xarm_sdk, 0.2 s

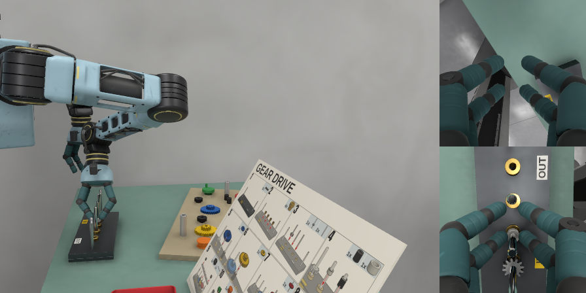R 260 -104 61, -19 -33 -92, -85 53 -1, 11, tips 19 -14 131, 19 13 131, -19 14 131, -19 -14 131. L 322 117 139, 0 0 -100, 53 -85 0, 17, tips 19 16 131, 19 -17 131, -19 -16 131, -19 16 131. Base. Camera -170 -998 424, 69 70 -17, 72 -70 3
right.set_servo_cartesian([259.5, -104.0, 61.1, -179.2, -22.4, -122.2])
right.set_gripper_position(85)
right.move_thumb(18.8, -14.0, 131.0)
right.move_index(18.6, 13.4, 130.9)
right.move_middle(-18.6, 14.4, 131.5)
right.move_ring(-18.6, -13.5, 130.8)
left.set_servo_cartesian([322.0, 117.2, 139.0, -179.9, 0.0, 31.9])
left.set_gripper_position(129)
left.move_thumb(18.6, 16.4, 130.7)
left.move_index(18.6, -16.8, 130.8)
left.move_middle(-18.6, -16.4, 131.1)
left.move_ring(-18.6, 15.9, 130.5)
base.move(0.0, 0.0, 0.0)

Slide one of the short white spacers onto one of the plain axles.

right.set_servo_cartesian([259.6, -103.7, 53.8, -179.1, -22.1, -122.2])
right.set_gripper_position(164)
right.move_thumb(18.8, -19.0, 131.0)
right.move_index(18.6, 19.4, 130.9)
right.move_middle(-18.6, 17.9, 130.5)
right.move_ring(-18.6, -17.0, 130.8)
left.set_servo_cartesian([322.1, 117.2, 139.0, -179.8, 0.0, 31.9])
left.set_gripper_position(130)
left.move_index(18.6, -16.9, 130.8)
left.move_middle(-18.6, -16.2, 131.1)
left.move_ring(-18.6, 15.6, 130.5)
base.move(0.0, -0.1, 0.0)
